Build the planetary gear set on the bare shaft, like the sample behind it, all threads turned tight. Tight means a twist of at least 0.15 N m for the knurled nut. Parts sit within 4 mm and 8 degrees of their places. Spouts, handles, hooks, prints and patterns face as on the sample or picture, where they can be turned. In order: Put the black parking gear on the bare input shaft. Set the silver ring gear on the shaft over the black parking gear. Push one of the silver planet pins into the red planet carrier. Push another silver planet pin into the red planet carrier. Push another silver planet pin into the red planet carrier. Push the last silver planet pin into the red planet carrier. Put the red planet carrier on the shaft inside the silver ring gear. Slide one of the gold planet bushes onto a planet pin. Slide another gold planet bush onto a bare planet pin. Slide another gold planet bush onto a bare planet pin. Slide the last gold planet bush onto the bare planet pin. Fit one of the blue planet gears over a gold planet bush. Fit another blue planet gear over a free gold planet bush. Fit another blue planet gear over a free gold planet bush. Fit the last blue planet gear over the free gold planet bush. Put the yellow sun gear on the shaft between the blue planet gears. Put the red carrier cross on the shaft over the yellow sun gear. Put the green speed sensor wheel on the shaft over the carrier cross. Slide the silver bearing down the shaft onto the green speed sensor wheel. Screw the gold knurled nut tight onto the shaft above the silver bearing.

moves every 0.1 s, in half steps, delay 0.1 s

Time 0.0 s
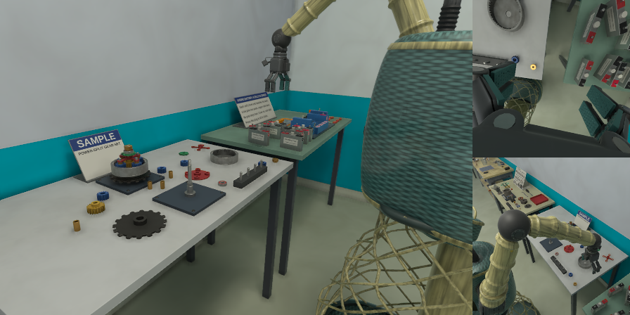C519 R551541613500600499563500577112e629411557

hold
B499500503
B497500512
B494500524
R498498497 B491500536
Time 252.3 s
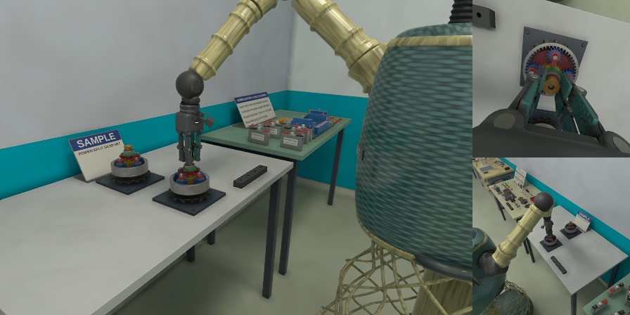C519 R466583487499600499433499426026e540441532

R502500499499610498500
R503500501499610498500
R504500500499608498500
R504500500501604497500
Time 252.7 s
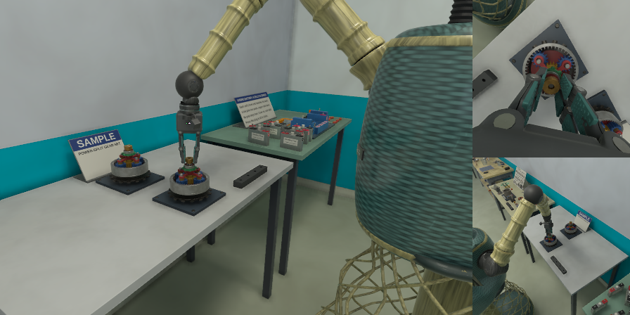C519 R465583487499600499400499499026e539433515

R504500500501580497500
R504500500501552497500
R504500500501538497500
R504500500501536497500
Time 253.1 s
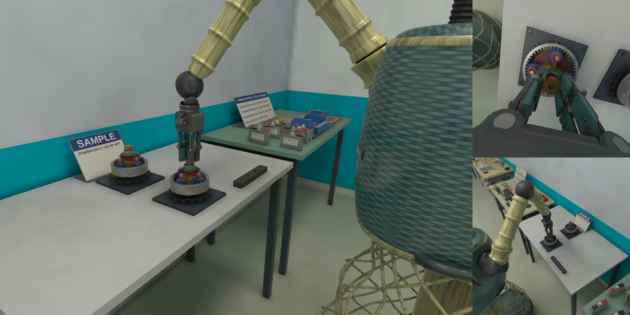C519 R465583487499600499417499556026e538429501

R504500500499536498500
R504500500499540498500
R504500500499566498500
R504500500498594497500
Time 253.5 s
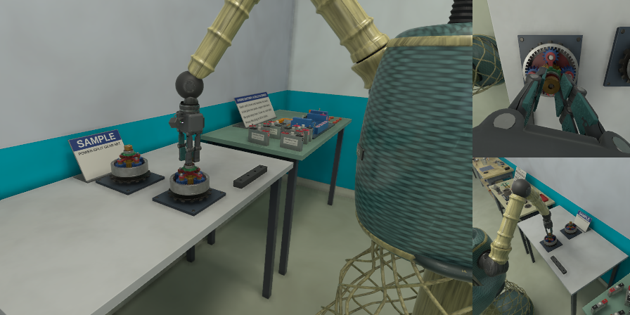C519 R465583487499600499436500577026e537428494

R504500500498606497500
R504500500501604497500
R504500500501578497500
R504500500499552498500
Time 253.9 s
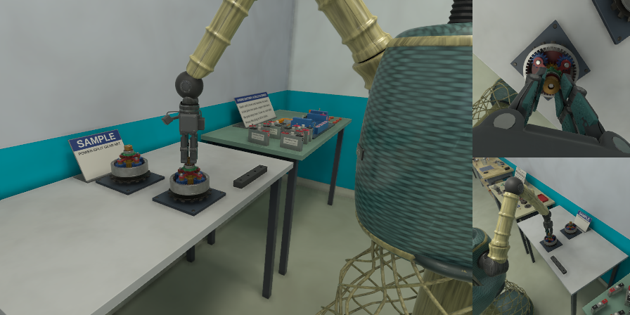C519 R465583487499600499505501600026e536427478

R504500500499538498500
R504500500499536498500
R504500500499536498500
R504500500499542498500
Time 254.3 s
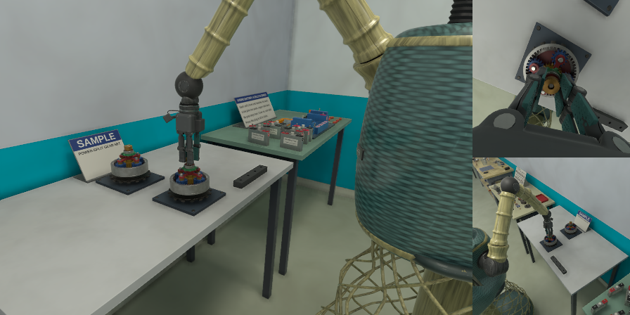C519 R465583487499600500539501592026e536428471

R506500499499566498500
R506500499499592498500
R506500499499600498500e495508461
R504500500499598498500e497504492
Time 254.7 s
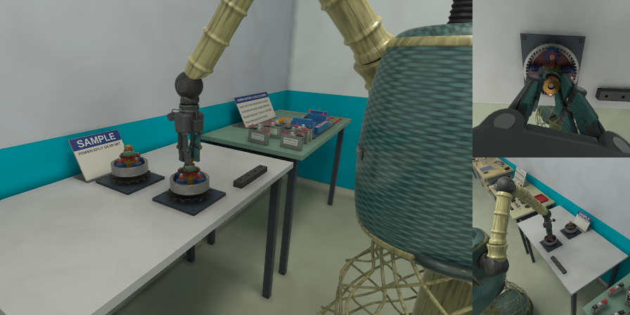C519 R465583487499600499578501563026e535429460

R504500500497594499500e500502496
R504500500497594499500e500500500
R504500500499578498510e499498510
R504500500499540498509
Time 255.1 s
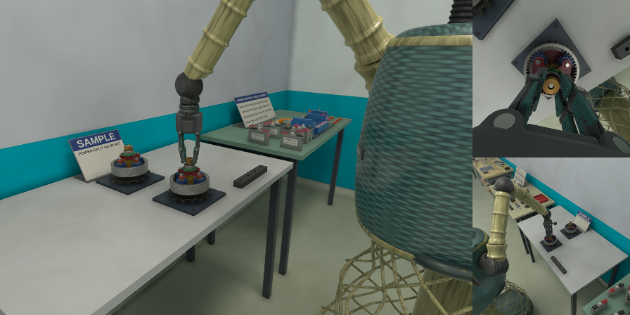C519 R465583487499600499600501496026e534430459

hold
hold
R501500497500480500500
R499500498500440500500
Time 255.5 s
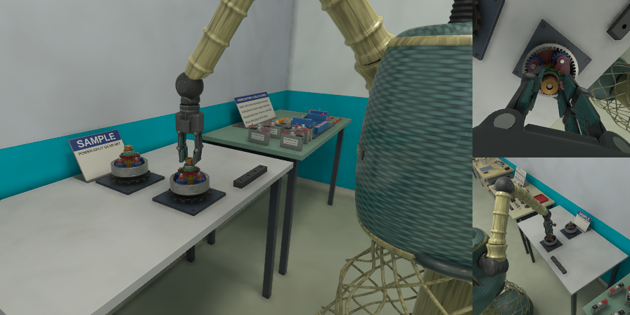C519 R466583487500600499598500478035e534430460

R500500500500406500500
R501500502500396500500
R500500500501394502500
R499498498501394502500
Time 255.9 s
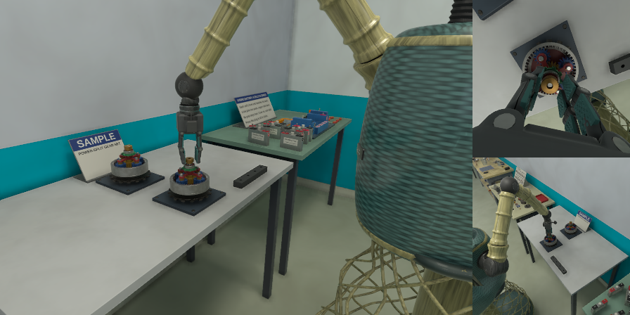C519 R466583487500600499593500537035e535428472

R499498498500396500500
R500500500500396500500
R500502500500396500500
R502500499501396502500e507512583
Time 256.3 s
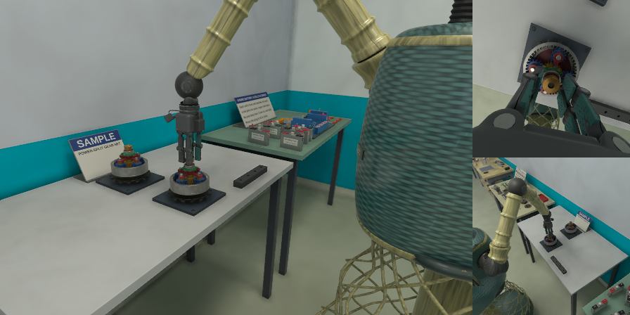C519 R466583487500600499537501593035e537427490

R502500499501394502500
R500500500501396502500
R499500498500396500500
R499498498502396499500
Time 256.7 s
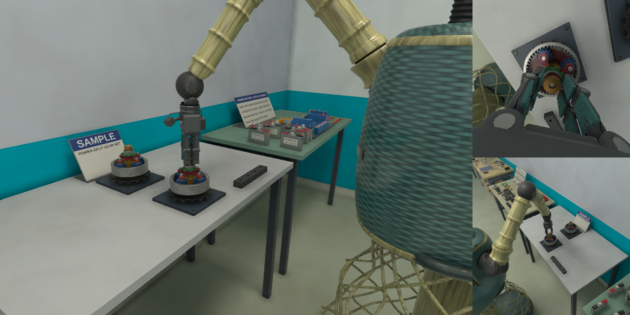C519 R466583487499600499451500587035e538432512

R500500500501396502500
R502500499501396502500e508536585
R502500499501396502500
R500500500500394500500
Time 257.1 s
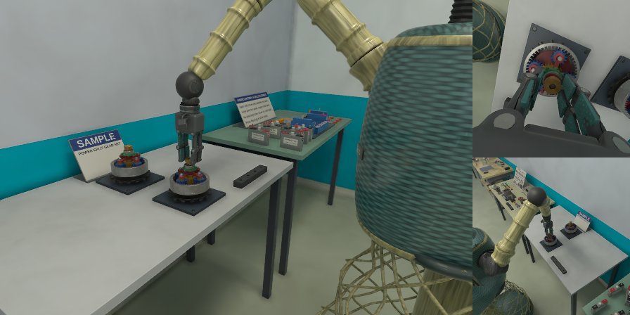C519 R466583487499600500406499535035e539437525

R499500498502394499500
R499500498501396502500
R502500499501396502500e507548564
R502500499500394500500
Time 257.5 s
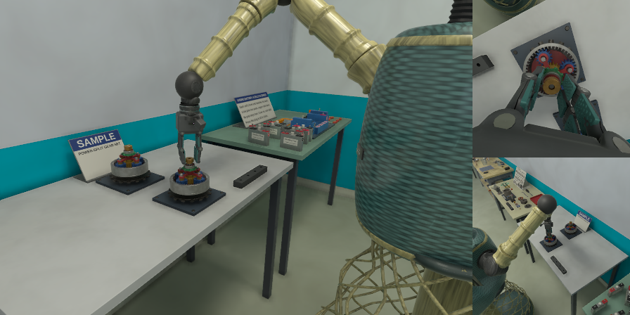C519 R466583487499600500410499457035e540446540

R500500500500396500500
R500500500501396502500
R501500497501416502500e503536536
R502500499500456500500
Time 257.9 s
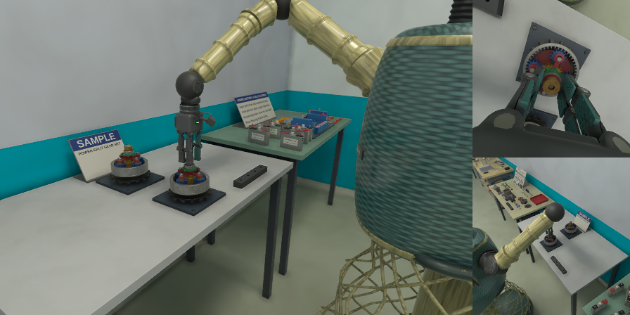C519 R466583487499600499467499406035e542456552

R500500500500488500500
hold
R501500497500500500465
hold
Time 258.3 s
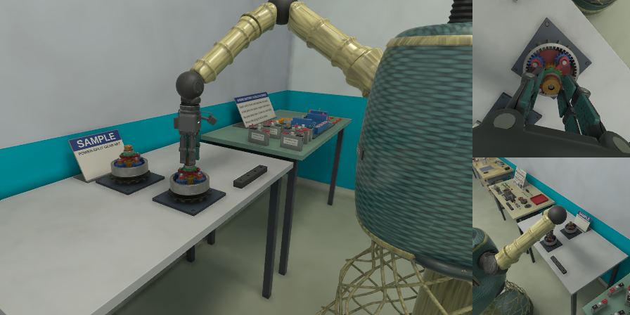C519 R466583487499600499487499401035e542459554

hold
hold
hold
hold
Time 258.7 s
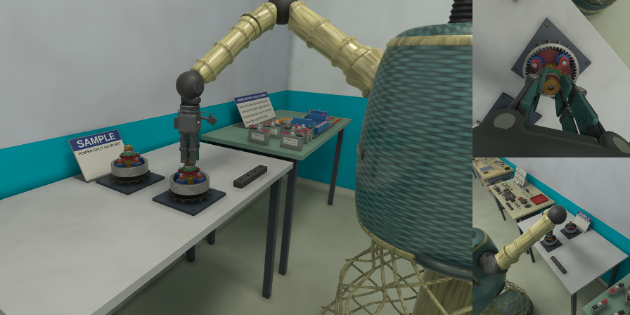C519 R466583487499600499487499401026e542459554

R499500498500546500504
R499500498499590498500
R499500498499604498500e497460457
R500500500500604500500
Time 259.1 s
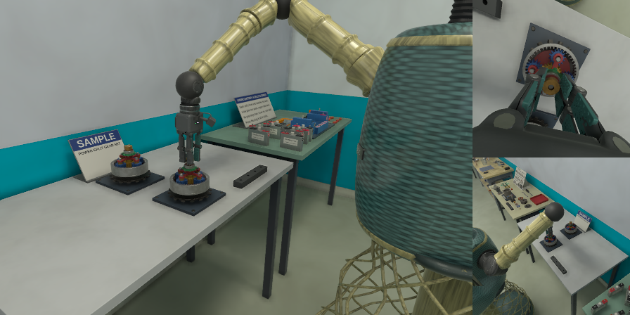C519 R466583487500600499446499416026e541455550

R500500500500604500500
R501500502500606500500e495454442
R501500502499606498500
R503500501499604498500
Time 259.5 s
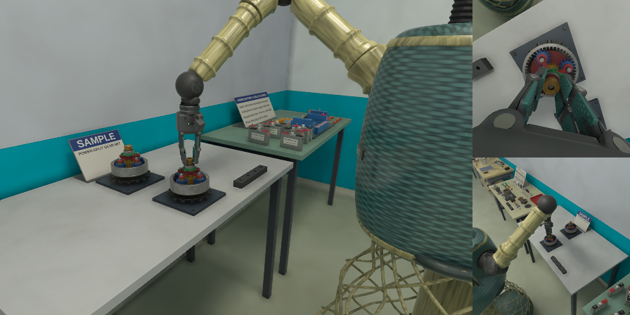C519 R466583487499600499402499480026e540445539

R503500501501606497500
R503500501501606497500
R504500500502606499500
R504500500502606499500
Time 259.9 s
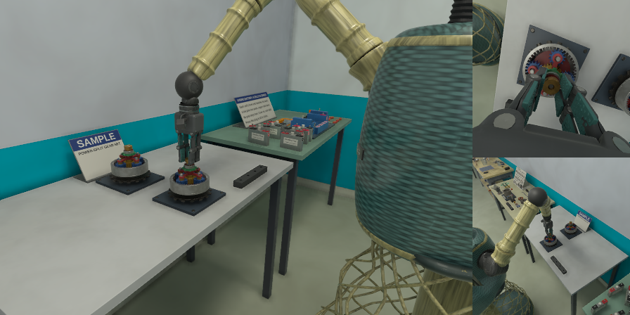C519 R465583487499600499417500556026e539436523

R504500500501606497500e494474422
R504500500499604498500
R504500500499604498500
R504500500498606497500
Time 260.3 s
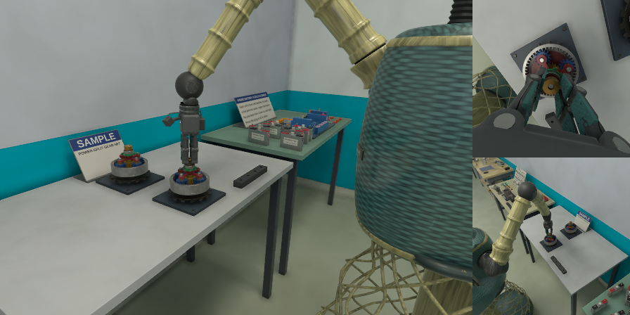C519 R465583487499600499482501598026e538430506

R506500499498606497500
R506500499499606498500
R506500499499604498500
R506500499498604497500
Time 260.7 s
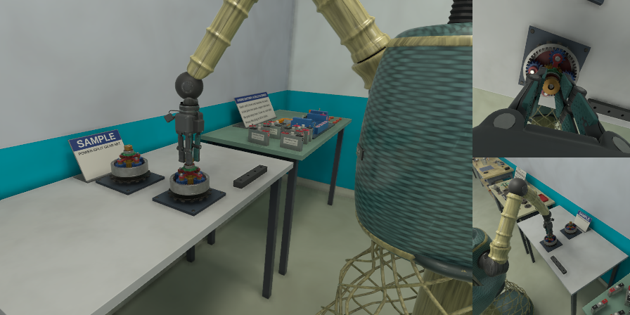C519 R465583487499600499559501581026e537427488

R506500499498604497500
R506500499499604498500
R505500497501606497500
R505500497501598497510e493512424
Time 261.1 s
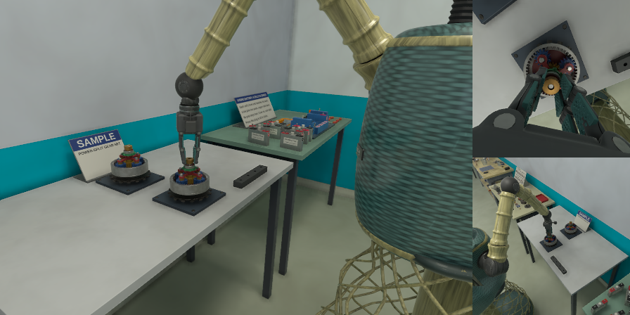C519 R465583487499600499599501515026e535428471

R503500498499560498509
R503500501500522500500
hold
R499500498500492500500
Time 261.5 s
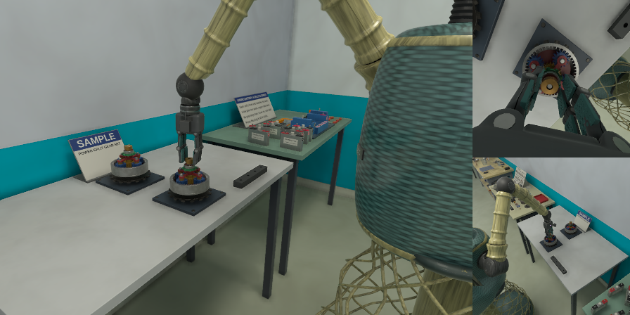C519 R466583487499600499597500477035e535429462

R501498497502454499500
R502500499502414499500
R499500503500398500500
R498500501500396500500
